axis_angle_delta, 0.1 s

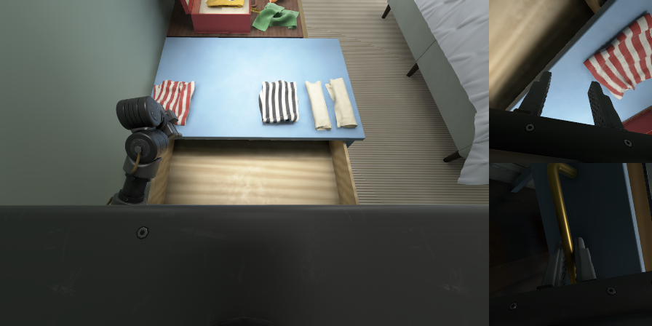R 211 -55 707, 76 41 -50, 55 0 84, 12. L 497 240 912, 41 -4 -91, 79 51 34, 50. Base. Head 0 66. Camera 111 0 1487, 40 0 -91, 0 -100 0

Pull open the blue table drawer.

right position: -0.7 -0.1 -0.1; rotation: 0.25 0.93 0.26 0.6; gripper: 0.0
left position: -0.1 0.0 0.1; rotation: 0.35 -0.94 0.00 0.1
base: 0.0 0.0 0.0
